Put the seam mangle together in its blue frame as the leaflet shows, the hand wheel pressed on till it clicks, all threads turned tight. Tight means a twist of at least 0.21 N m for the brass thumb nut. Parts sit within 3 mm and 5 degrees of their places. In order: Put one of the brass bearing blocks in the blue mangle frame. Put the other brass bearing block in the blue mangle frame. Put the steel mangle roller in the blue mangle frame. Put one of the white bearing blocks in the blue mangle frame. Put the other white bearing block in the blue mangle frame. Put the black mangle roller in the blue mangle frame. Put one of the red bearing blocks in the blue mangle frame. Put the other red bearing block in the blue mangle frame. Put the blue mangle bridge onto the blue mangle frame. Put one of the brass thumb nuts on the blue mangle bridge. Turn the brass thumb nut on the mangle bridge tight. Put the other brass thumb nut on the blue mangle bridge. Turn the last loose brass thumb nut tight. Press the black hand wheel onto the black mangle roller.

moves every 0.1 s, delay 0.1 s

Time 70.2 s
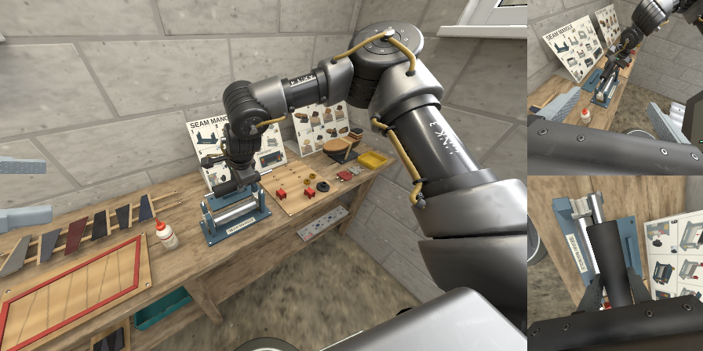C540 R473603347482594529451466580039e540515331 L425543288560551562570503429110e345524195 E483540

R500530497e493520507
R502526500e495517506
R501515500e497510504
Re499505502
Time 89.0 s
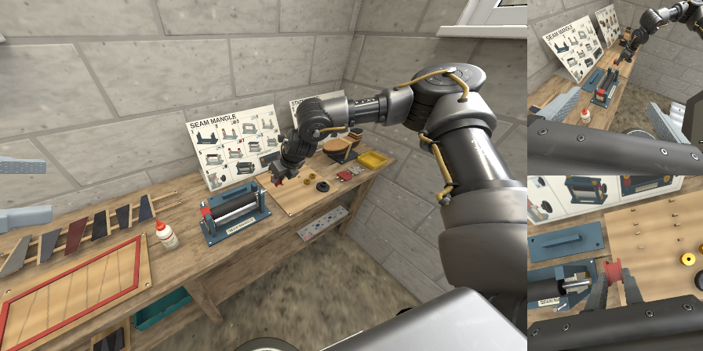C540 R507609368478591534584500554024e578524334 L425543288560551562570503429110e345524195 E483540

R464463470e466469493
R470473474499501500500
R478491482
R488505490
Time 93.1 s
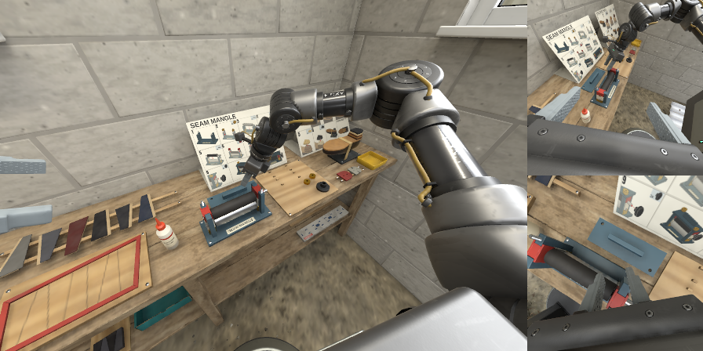C540 R479608365459591506517501599035e562530338 L425543288560551562570503429110e345524196 E483540

R478510517501466501500e457505501
R479510517501466501500
R480512517501466500500
R483515515500471500500
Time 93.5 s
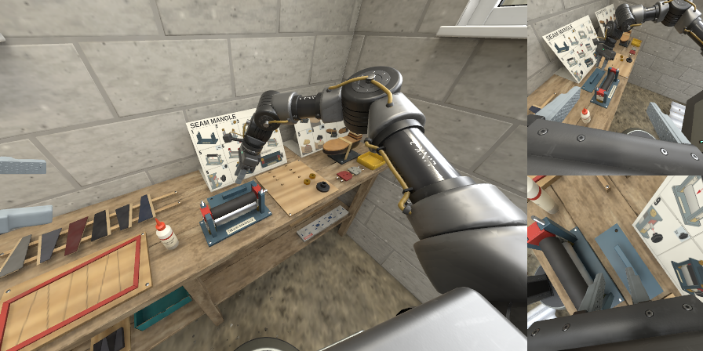C540 R471613372460591488471500596035e543533338 L425543288560551562570503429110e345524195 E483540

R487519511500480500500
R494518506500489501500
hold
R501503501
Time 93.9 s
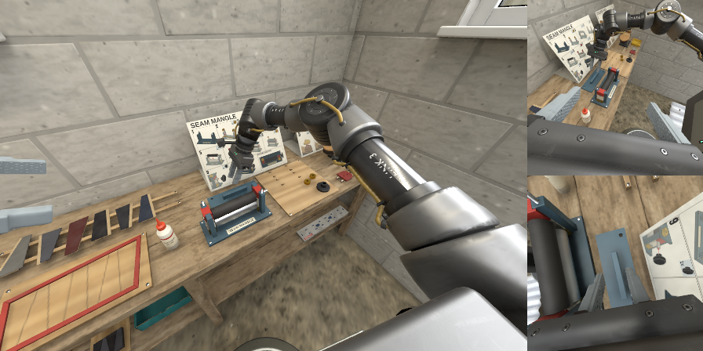C540 R467619375464591478449501586035e532538337 L425543288560551562570503429110e346524195 E483540

R500500500501500500500
hold
R499501500
R501508500
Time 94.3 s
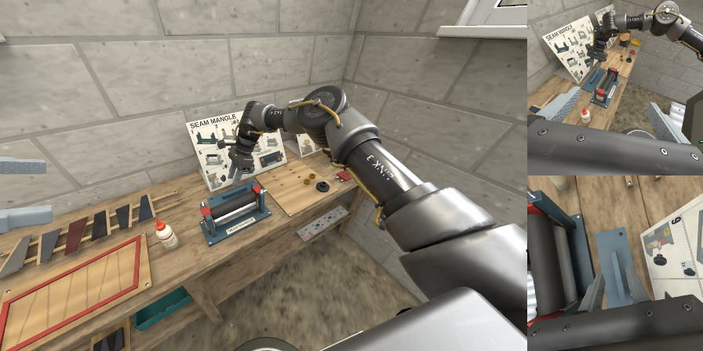C540 R466620376464591478448500585035e531539337 L425543288560551562570503429110e345524195 E483540

R501517500
R501525500
R500528500
R500528500
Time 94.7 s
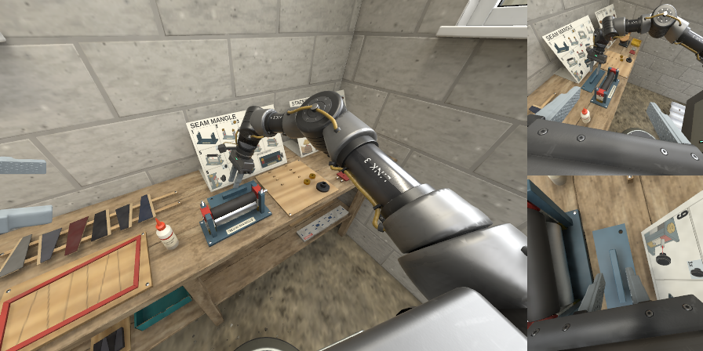C540 R466625376464591478448500585035e531543337 L425543288560551562570503429110e345524195 E483540

R500527500
R501521500
R500515500
R500508500
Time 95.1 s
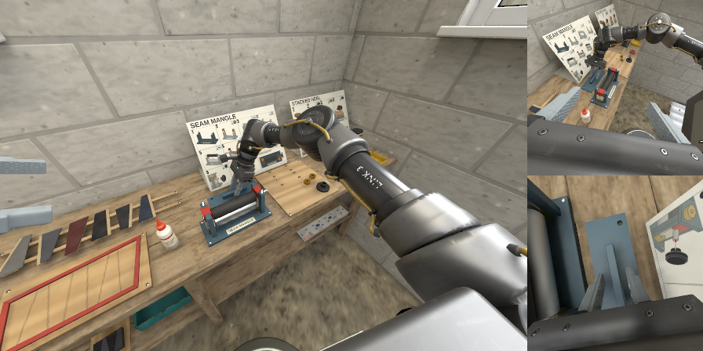C540 R466636376464591478448500585035e529550338 L425543288560551562570503429110e345524195 E483540

hold
hold
hold
R501500500500500500465
hold
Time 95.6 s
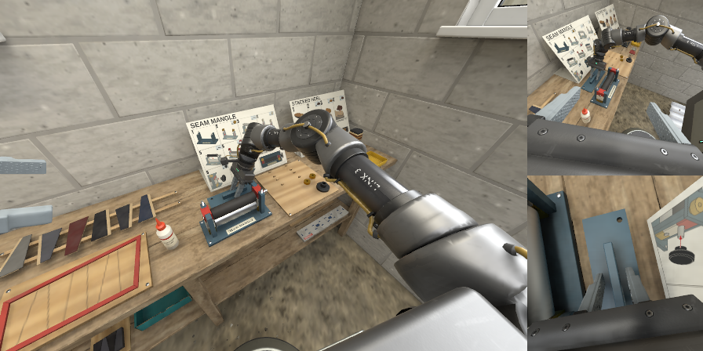C540 R466637376464591478448500585035e529551338 L425543288560551562570503429110e345524195 E483540

hold
hold
hold
hold
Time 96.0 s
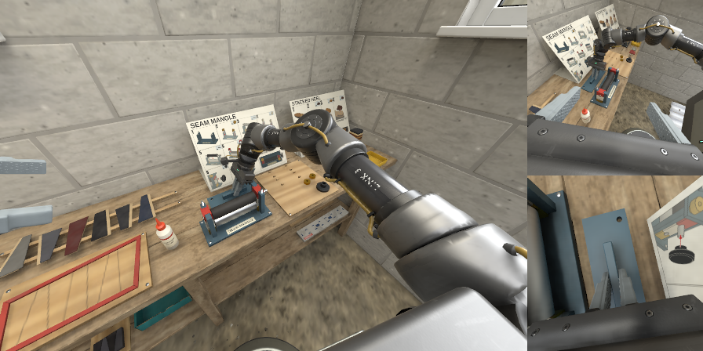C540 R466637376464591478448500585013e529551338 L425543288560551562570503429110e345524195 E483540

R500495500
R500487500
R500474500
R500461500
R500449499
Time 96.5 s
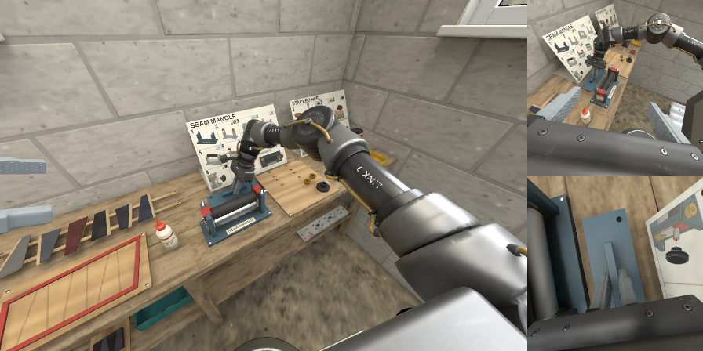C540 R467632375464591478448500585013e531545337 L425543288560551562570503429110e345524195 E483540

R500443498
R501442495
R502443488
R504446479
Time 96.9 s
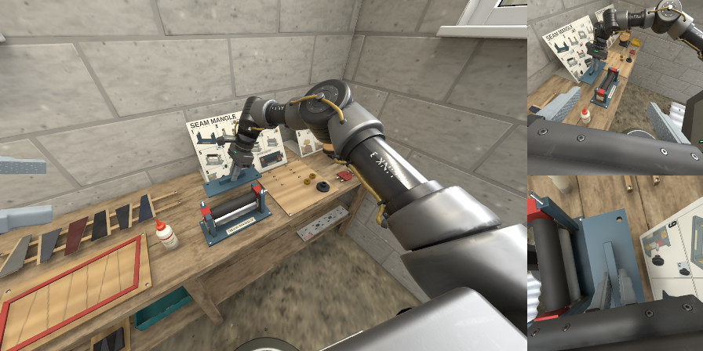C540 R467611374464591478448500585013e534530335 L425543288560551562570503429110e345524195 E483540

R505450469
R507460459
R508472451
R508489448
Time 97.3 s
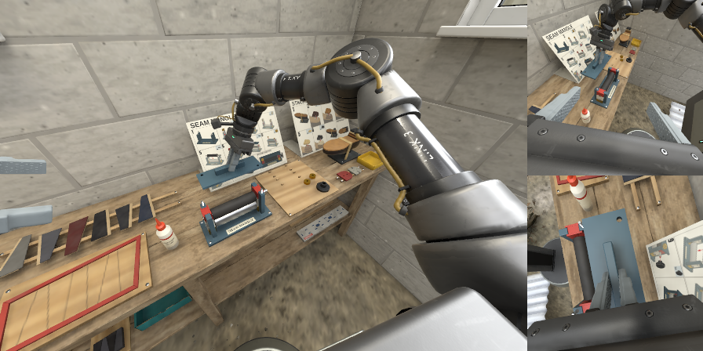C540 R468594362464591479448499585013e546517333 L425543288560551562570503429110e345524195 E483540

R508505450
R507517462
R504523480
R501519494
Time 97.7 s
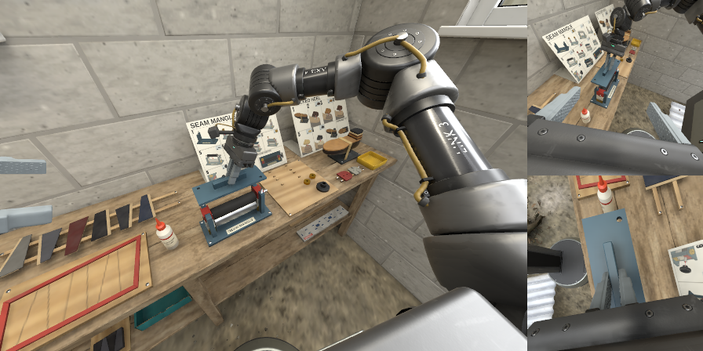C540 R471597345464591479448499585013e554518334 L425543288560551562570503429110e345524195 E483540

R500511499
hold
hold
hold
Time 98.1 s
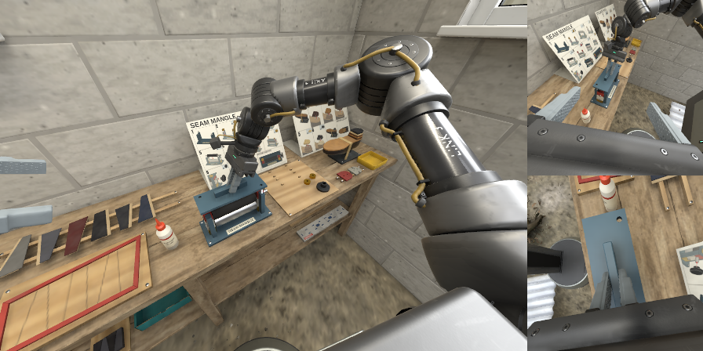C540 R471601344464591478448500585013e554519334 L425543288560551562570503429110e345524195 E483540

hold
hold
R501502501
R501506501500499500500
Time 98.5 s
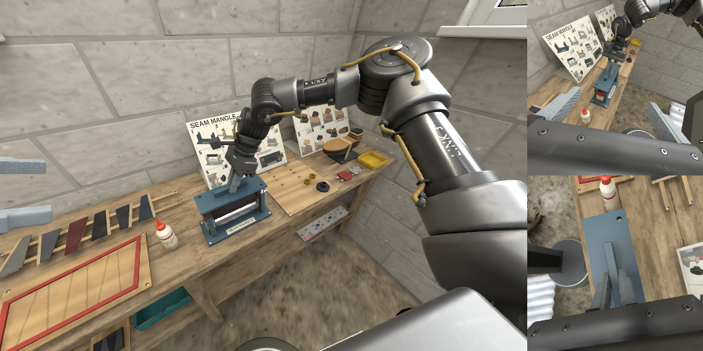C540 R471601344464591478448500585013e554519334 L425543288560551562570503429110e345524195 E483540

R502508501
R501507500
R500509500
R500511499
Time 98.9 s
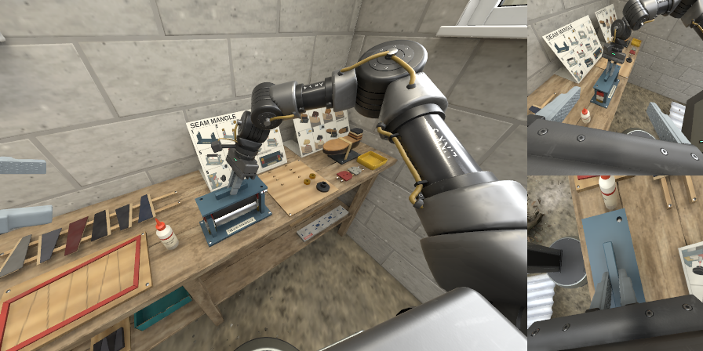C540 R471604345464591478447500585013e553522335 L425543288560551562570503429110e345524195 E483540

R500511499
R501508500
R501504500
hold
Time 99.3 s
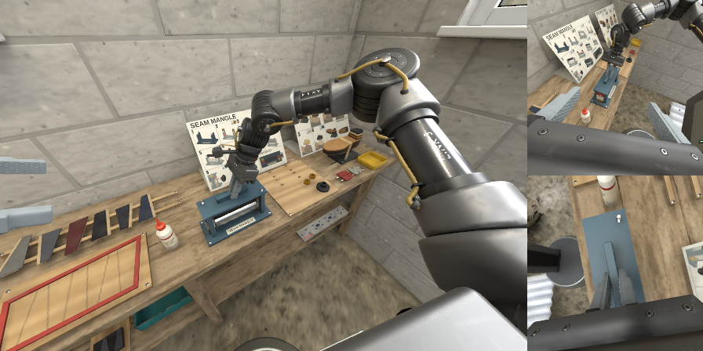C540 R471609345464591478447500585013e553524336 L425543288560551562570503429110e345524195 E483540

hold
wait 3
R500501500500500500528
hold
hold
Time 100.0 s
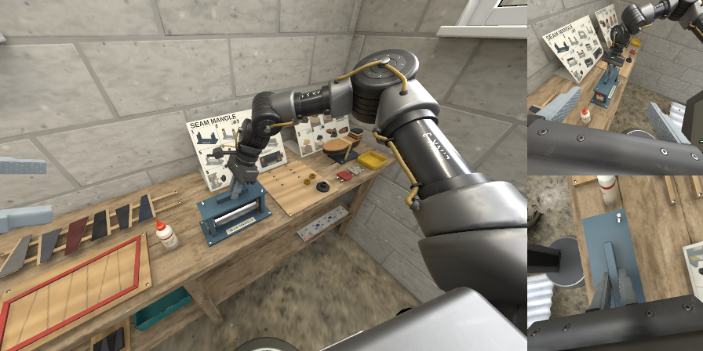C540 R471609345464591478447500585026e553524337 L425543288560551562570503429110e345524195 E483540

hold
hold
hold
R503493501
R508481504
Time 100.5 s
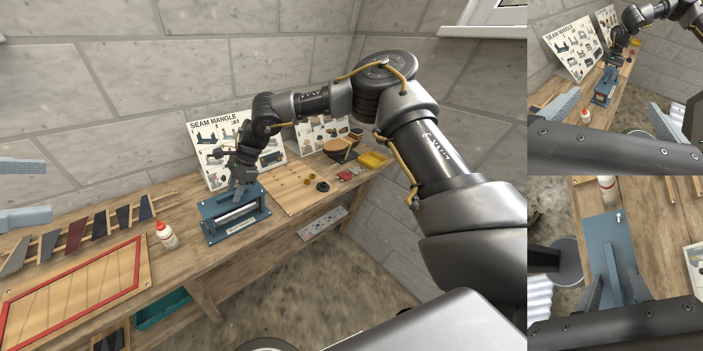C540 R471609345464591478447500585041e553524337 L425543288560551562570503429110e345524195 E483540

R518475512500504499500
R532478520500510496500
R542488527500515493500
R547495530500518492500
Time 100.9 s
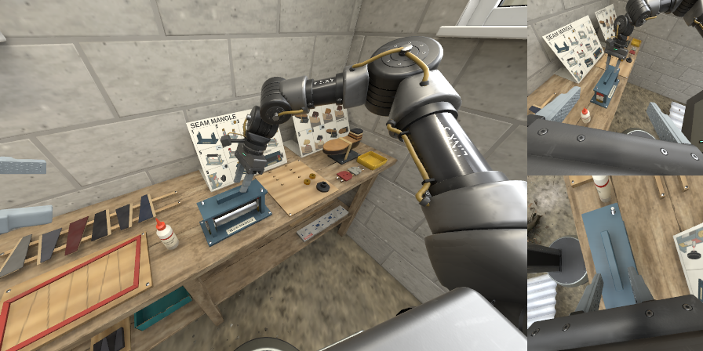C540 R482600352466592482457502590041e561519334 L425543288560551562570503429110e345524196 E483540

R547501531500520491500
R546503530500520491500
R546505530500520491500
R546507530500519491500
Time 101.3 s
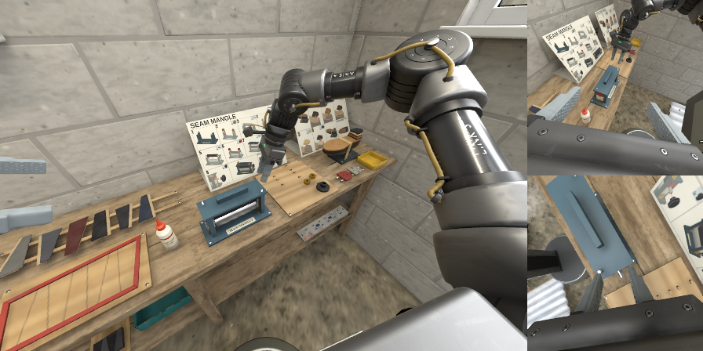C540 R500601363473596490482506598041e569518333 L425543288560551562570503429110e345524195 E483540

R547510529500519491500
R547512530501520491500
R547515530501520491500e510514504
R547518529500520491500e507518506
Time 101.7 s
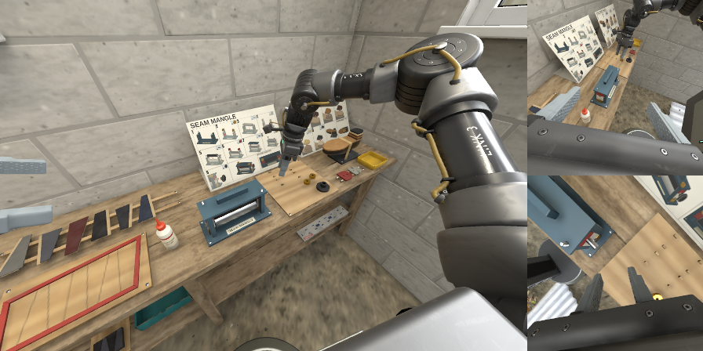C540 R518606375482598496509506599041e573520334 L425543288560551562570503429110e345524195 E483540

R546521529500519491500e506522507
R547523529501519491500e503520507
R546524528501519491500
R546525528501519491500
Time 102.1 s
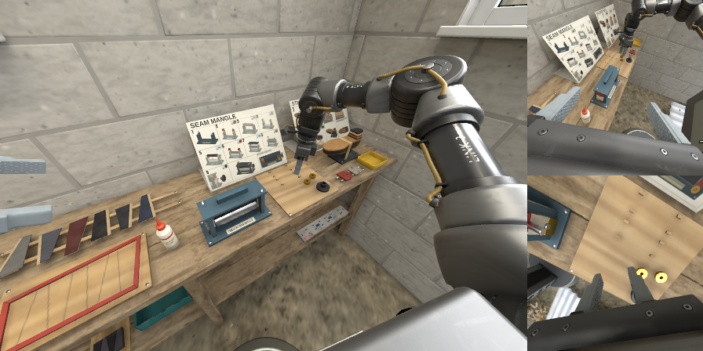C540 R534613384491600499532504595041e575526336 L425543288560551562570503429110e345524195 E483540

R538526523500516493500
R525527515500511495500
R511521507
R503512502
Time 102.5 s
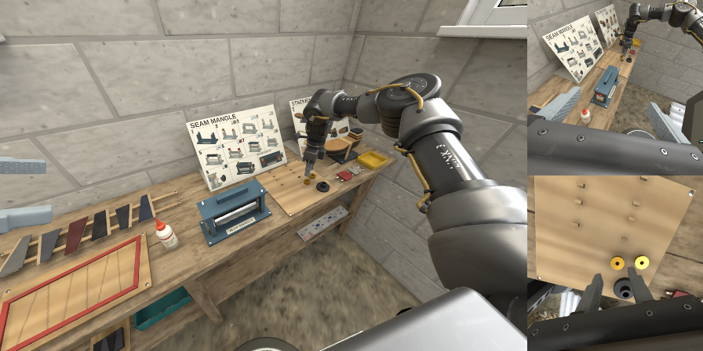C540 R547623392499600499549501587041e573534338 L425543288560551562570503429110e345524195 E483540

hold
hold
hold
R500505501500505500500
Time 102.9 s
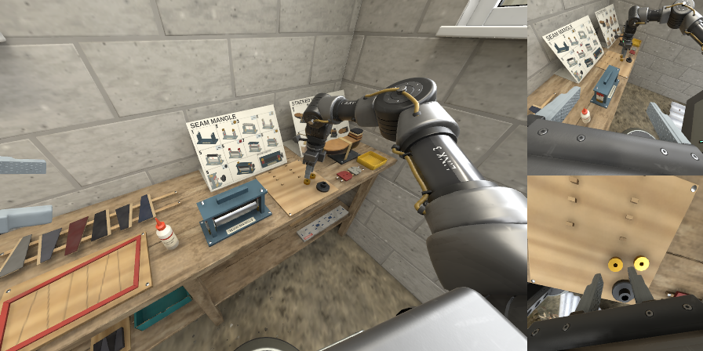C540 R547625392500600500549500587041e573536339 L425543288560551562570503429110e345524195 E483540

R499512501500509500500
R499522500500509500500
R499529500500506500500e501524504
R501528500e503523503
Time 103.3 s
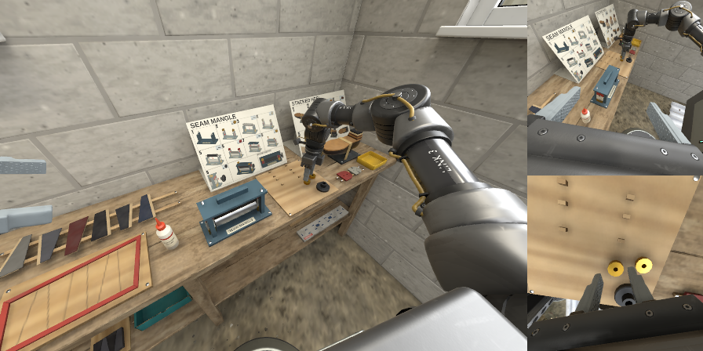C540 R547630393500600500557500582041e572539339 L425543288560551562570503429110e345524195 E483540

R501521500e502517502
R500511500
hold
hold
